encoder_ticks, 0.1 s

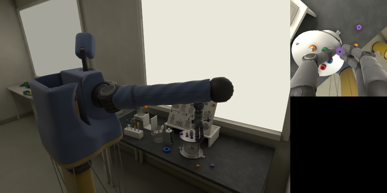R joints 109 63 -125 115 -70 0 -85, 638 -447 181, 0 0 -100, -71 -71 0, 11, tips 0 -17 176, 15 19 177, -15 14 177. Torso joints 807. Base. Camera -449 -1109 954, 63 71 -33, 73 -68 -6
3293,2765,625,3360,1246,2047,1078,11,0,-17,176,15,19,177,-15,14,177,807,0,0,2048

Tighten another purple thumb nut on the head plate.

3279,2771,646,3355,1234,2047,1355,0,0,15,157,15,-7,166,-15,-9,166,807,0,0,2048
